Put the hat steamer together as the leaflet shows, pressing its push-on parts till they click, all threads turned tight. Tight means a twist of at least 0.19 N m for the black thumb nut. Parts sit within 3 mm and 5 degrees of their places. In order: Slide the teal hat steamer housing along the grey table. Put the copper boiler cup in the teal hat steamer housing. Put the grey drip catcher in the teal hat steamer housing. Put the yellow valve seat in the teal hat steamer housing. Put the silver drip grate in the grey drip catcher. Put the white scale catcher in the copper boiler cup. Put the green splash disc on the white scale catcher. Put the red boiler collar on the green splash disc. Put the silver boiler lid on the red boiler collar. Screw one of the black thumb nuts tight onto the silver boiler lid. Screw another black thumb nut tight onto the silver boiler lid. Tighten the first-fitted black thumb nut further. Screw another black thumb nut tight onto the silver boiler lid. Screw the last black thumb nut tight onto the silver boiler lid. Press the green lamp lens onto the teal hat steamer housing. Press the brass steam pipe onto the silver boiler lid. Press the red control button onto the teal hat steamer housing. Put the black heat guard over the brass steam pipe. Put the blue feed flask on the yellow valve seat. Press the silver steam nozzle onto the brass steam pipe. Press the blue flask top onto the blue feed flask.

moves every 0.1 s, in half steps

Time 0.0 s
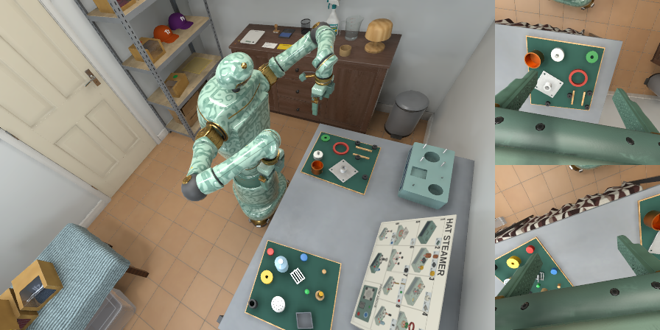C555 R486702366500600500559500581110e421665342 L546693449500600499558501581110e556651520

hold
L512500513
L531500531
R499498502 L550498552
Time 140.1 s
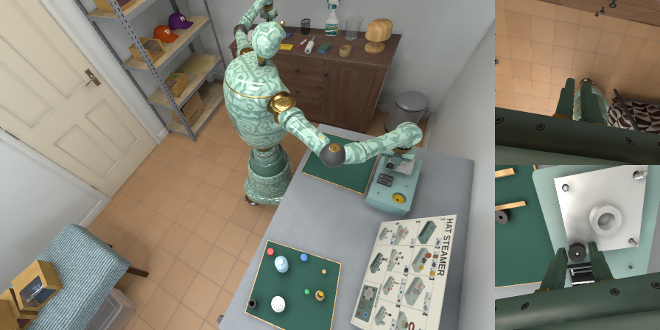C555 R614745390500600500593500464031e544688375 L500713681500600501585501447011e453687635

R500500500500392500500
R500498500500390500500
R498498499500390500500
R498500499500394500500
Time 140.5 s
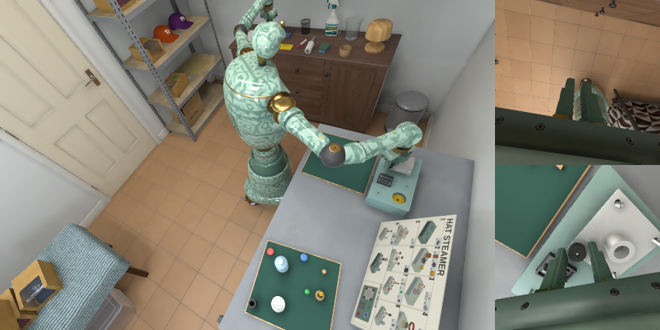C555 R614745390500600499590500544031e544688375 L500713681500600501585501447011e453687635

R500500500500424500500
R500498500500462500500
R500498500500482500500
R498500499500486500500
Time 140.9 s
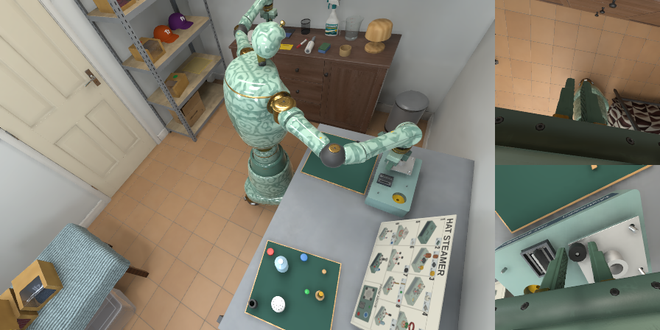C555 R614745390500600499566500575031e544688375 L500713681500600501585501447011e453687635

R498500499500486500500
R500500500499486502500
R500498500499486502500
R500498500500486500500
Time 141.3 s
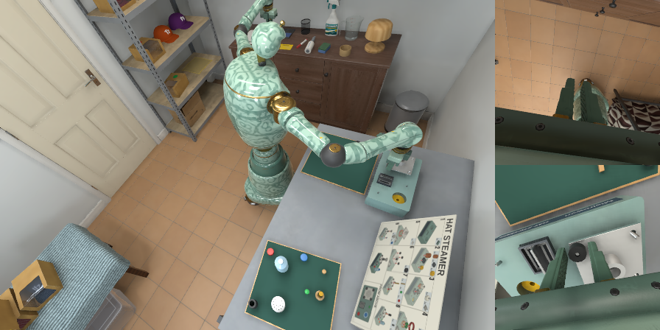C555 R614745390499600499558501582031e544688376 L500713681500600501585501447011e453687635

R498500499500486500500
R498500499500488500500
R500500500500488500500
R500498500500486500500
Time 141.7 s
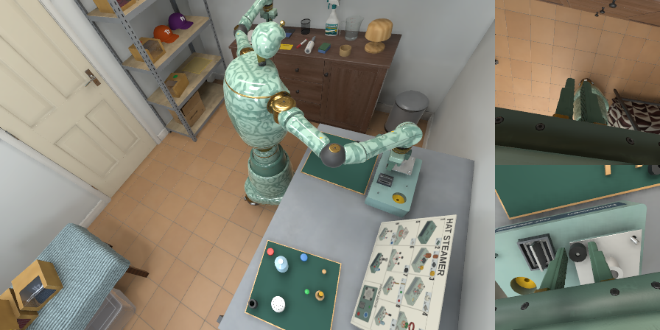C555 R614745390500600499549501587031e544688375 L500713681500600501585501447011e453687635

R500498500500486500500
R501500503500484500500
R499500502500484500500e501494498
R497498497500490500500e499488497
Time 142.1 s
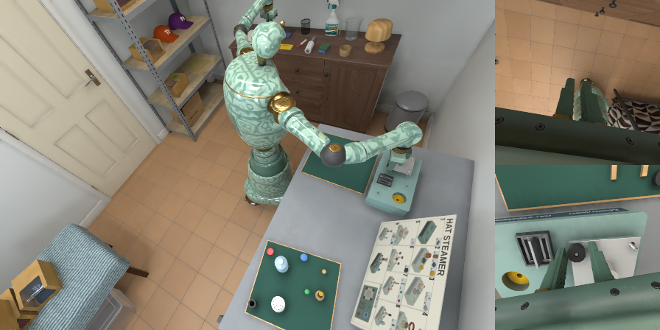C555 R614745391500600499538501592031e544688376 L500713681500600501585501447011e452687635

hold
hold
hold
R500500500500500500490
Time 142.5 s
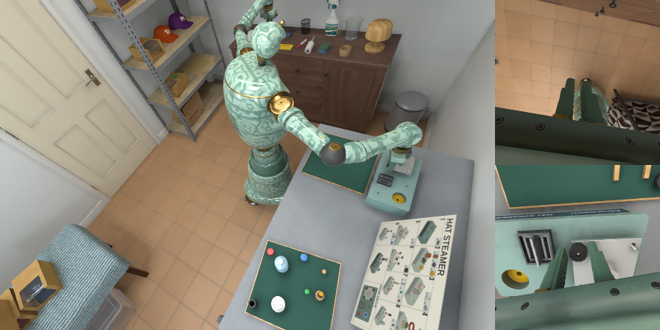C555 R614745390500600499537501593031e544687375 L500713681500600501585501447011e452687635

hold
hold
hold
R501498498500520500500
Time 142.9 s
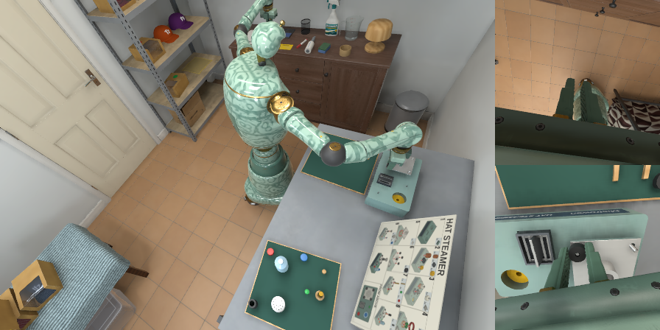C555 R614745390500600499539501592023e544687375 L500713681500600501585501447011e452687635

R501498498500564500500
R501498498501596498500
R499498497501610498500
R499500497500612500500
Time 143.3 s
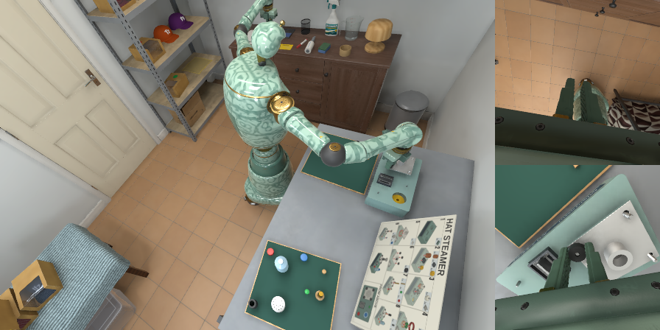C555 R614745390500600500589500545023e544687375 L500713681500600501585501447011e452687635

R499500497498610499500
R499500497498610499500
R499500497500612500500
R499500497500610500500
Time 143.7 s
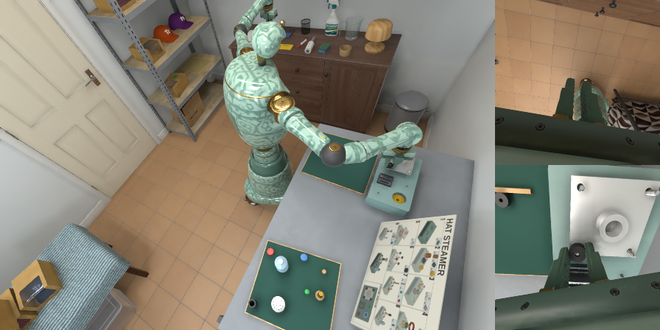C555 R614745390500600500593500464023e544687375 L500713681500600501585501447011e452687635

R499500497500610500500
R499500497498610499500
R499500497498610499500
R499500497500608500500
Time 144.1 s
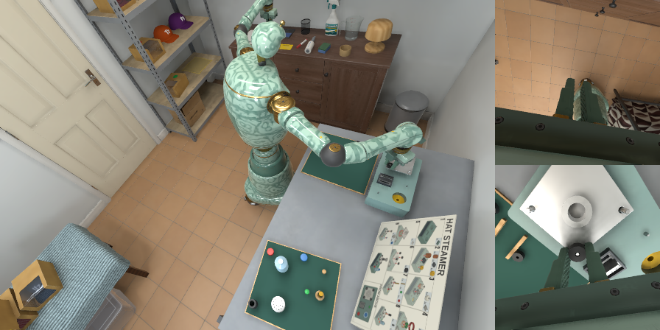C555 R614745390500600500537500407023e544688375 L500713681500600501585501447011e452687635

R499500497500608500500
R499500497498610499500
R499500497498610499500
R499500497500610500500
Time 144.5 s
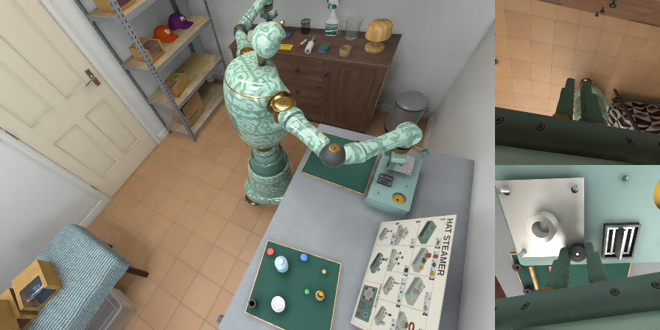C555 R614745390500600500456500410023e544688375 L500713681500600501585501447011e452687635

R499500497500608500500
R499500497498610499500
R499500497498610499500
R499500497500608500500
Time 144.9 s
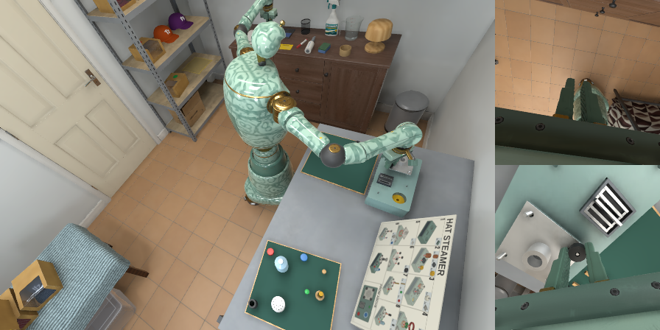C555 R614745390500600499404500471023e544689375 L500713681500600501585501447011e452687635

R499500497500610500500
R499500497500610500500
R499500497500608500500
R499500497498608499500
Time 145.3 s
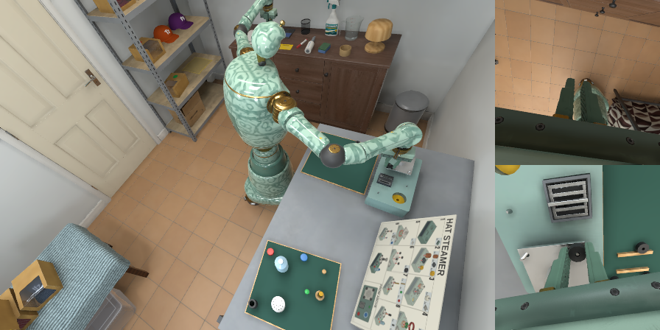C555 R614745390500600500414500551023e544689375 L500713681500600501585501447011e452687635

R499500497498610499500
R499500497500610500500e501496498
R498500499500608500500e501492498
R498500499500588500500e501492498
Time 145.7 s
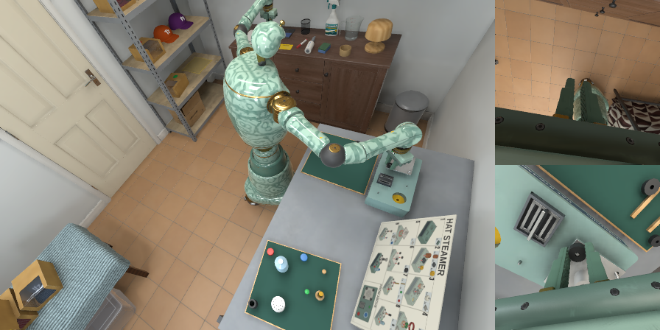C555 R614745390500600499478501597023e544688375 L500713681500600501585501447011e452687635

R499500497500546500500
hold
hold
hold
R499500497500498500509
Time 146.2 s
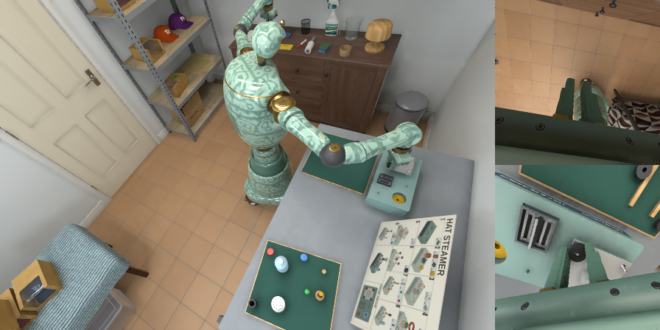C555 R614745390500600499490501599023e544688375 L500713681500600501585501447011e452687635

hold
hold
hold
R499492502
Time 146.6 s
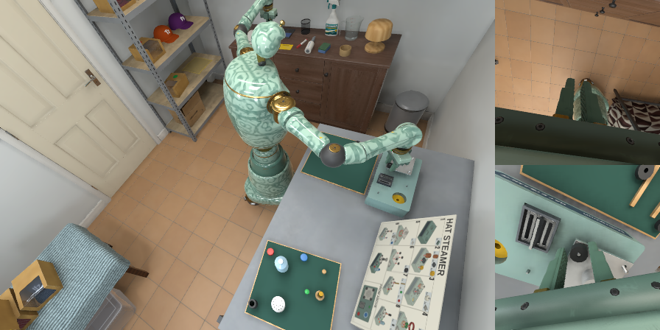C555 R614745390500600499489501599032e544688375 L500713681500600501585501447011e452687635

R499476502
R500472500500480500500
R500484500500436500500
R500496500500402500500
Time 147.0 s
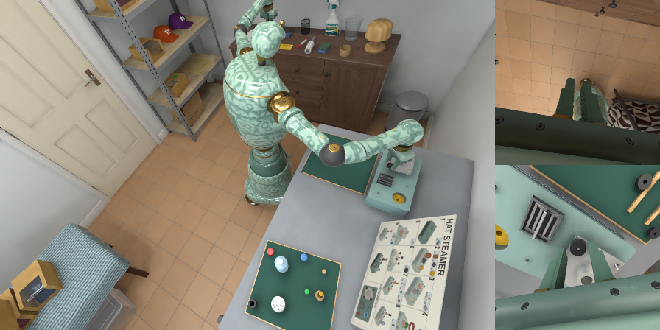C555 R614741390500600499468501595032e544687375 L500713681500600501585501447011e452687635

R500500500499390502500
R500500500499390502500
R500500500500390500500
R498500499500390500500
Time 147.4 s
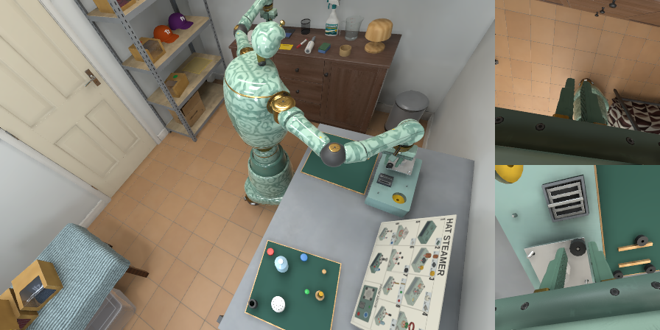C555 R614741390500600499408500540032e544687375 L500713681500600501585501447011e452687635

R498498499500390500500
R500498500500390500500
R500500500500390500500
R500500500500392500500
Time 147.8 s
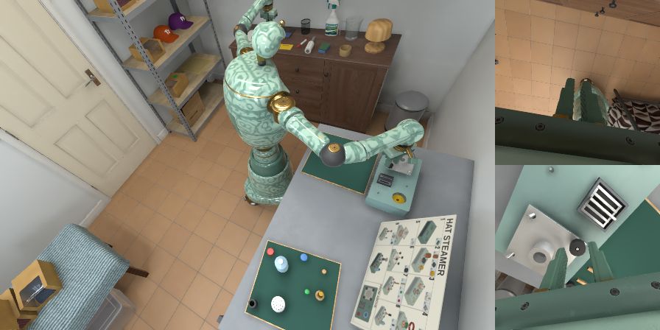C555 R614741390500600499409500459032e544687375 L500713681500600501585501447011e452687635

R498498499500390500500
R498498499500390500500
R500500500499390502500
R500500500499390502500
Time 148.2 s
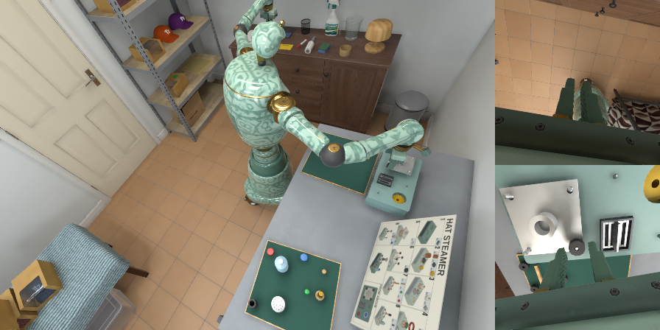C555 R614741390500600499469499405032e544687375 L500713681500600501585501447011e452687635

R500500500500390500500
R497492501500410500500
R495474507500454500500
R492470520500484500503
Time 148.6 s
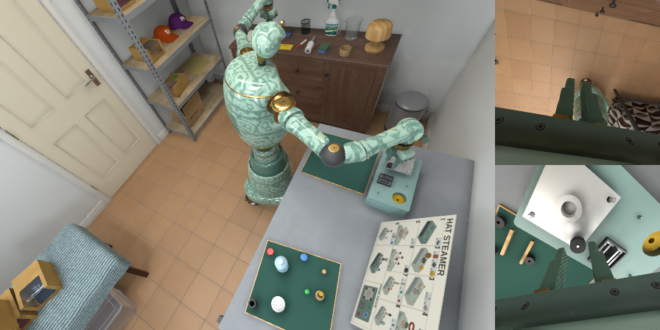C555 R614739391500600499530499404032e544687375 L500713681500600501585501447011e452687635

R487484538502484501500e501492498
R483502555500478500506e501494498
R475516574500472500500e504498500
R471524585500468500504
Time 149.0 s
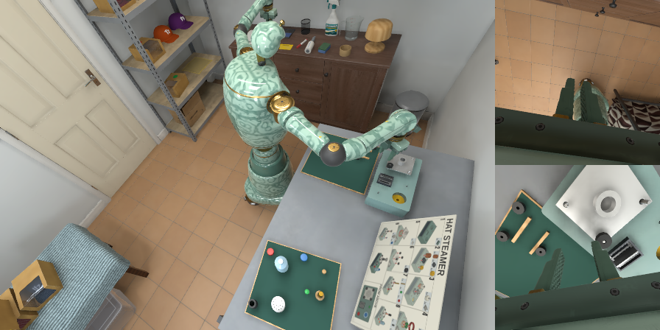C555 R610739403500600499545499411040e544686375 L500713681500600501585501447011e452687635

R471526590502466501500
R469528591502466501500
R469526589502466501500
R471524590502466501500
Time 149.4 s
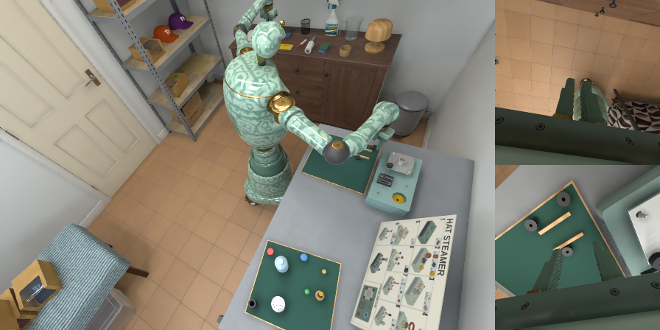C555 R604744423500600499566499425044e548687378 L500713681500600501585501447011e452687635

R472526588500468500500
R474528578500470500500
R478530560502476501500e528500522
R487534540502484501500
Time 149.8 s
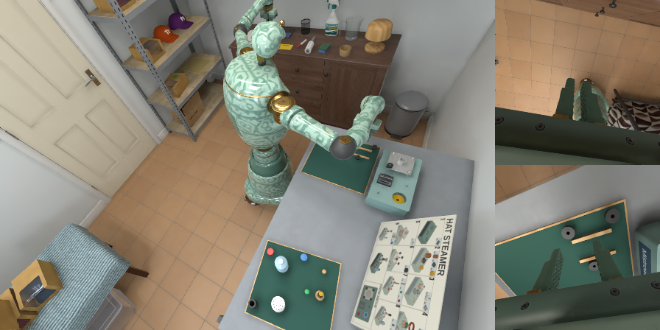C555 R598751439500600499581499442044e555688383 L500713681500600501585501447011e452687635

R495536519
R498532506
R498516499
hold
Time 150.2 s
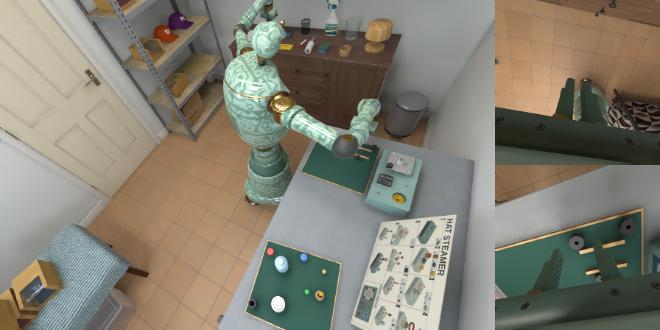C555 R598757442500600499583499444044e557689385 L500713681500600501585501447011e452687635

hold
hold
R500518500500500500496
R500534500
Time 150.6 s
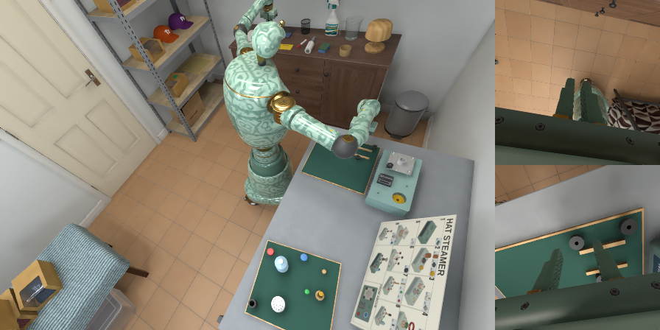C555 R598759442500600499583499444043e557690385 L500713681500600501585501447011e452687635

R500536500502500501500
R500530500
R500520500
R500510500
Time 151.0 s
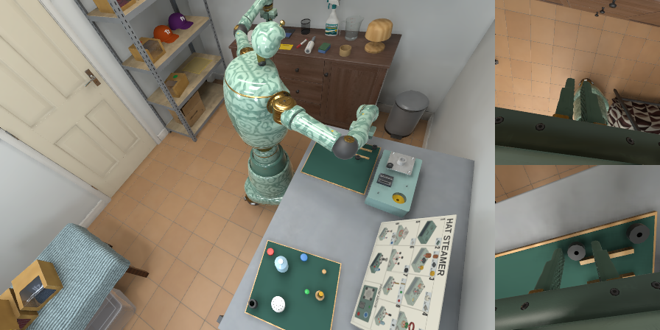C555 R598765442500600500583500444040e557692385 L500713681500600501585501447011e452687635

hold
hold
R498500499501500498478
hold
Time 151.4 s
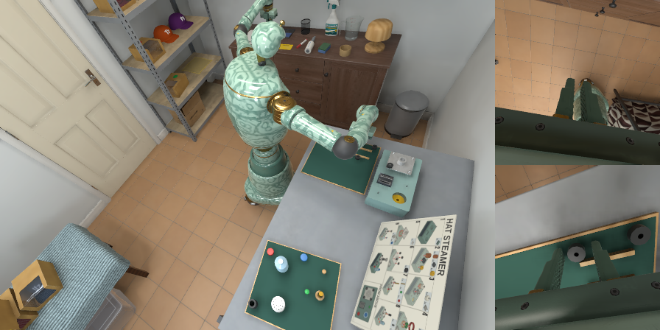C555 R598766442501600500583500444039e557692385 L500713681500600501585501447011e452687635

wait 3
R500500500500500500495
hold
hold
R500476500
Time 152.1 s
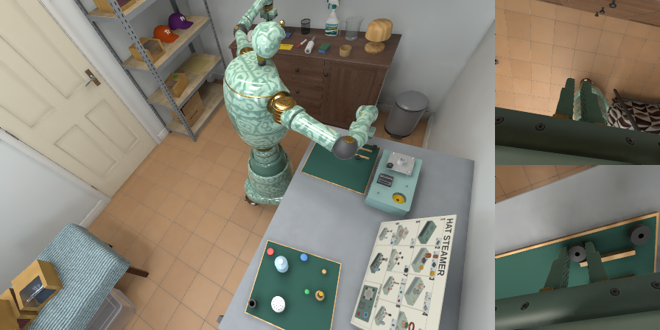C555 R598766442501600500583499444023e557692385 L500713681500600501585501447011e452687635

R501450496
R513436484500498500500
R529434470499496502500
R547446452499494502500
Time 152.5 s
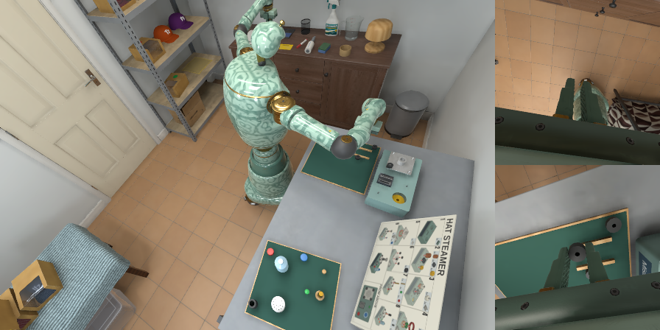C555 R602752437500600500584500446023e555689384 L500713681500600501585501447011e452687635

R562456436498492499500
R566464429498492499500
R569466428498492499500
R569466428498492499500
